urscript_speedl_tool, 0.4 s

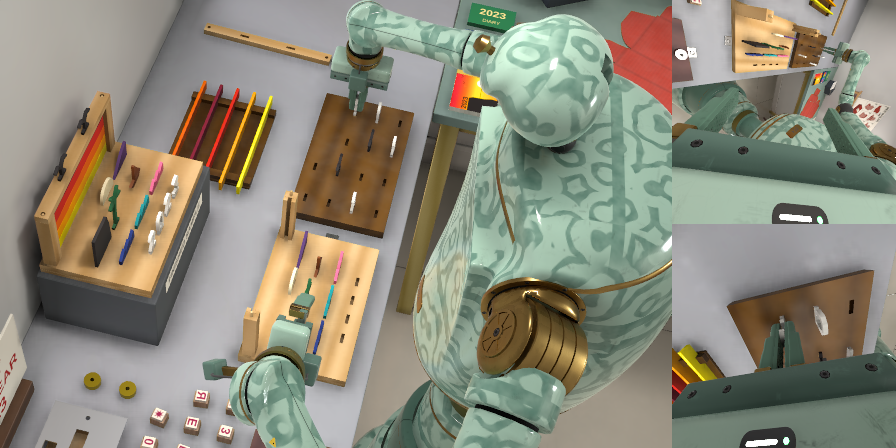R 182 1596 1509, 0 100 0, 97 0 -22, 5. L 63 1330 803, 19 64 75, 16 -77 62, 110. Base. Camera 1628, 7 80 60, 100 -9 0

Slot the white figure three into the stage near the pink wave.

speedl(in_tool([-0.076, 0.016, -0.080, 0.01, 0.01, -0.61]), a=5) # right
rq_move(254) # right
speedl(in_tool([0.000, 0.000, 0.000, 0.00, 0.00, 0.00]), a=5) # left
rq_move(0) # left
set_base([0.000, 0.000, 0.000])
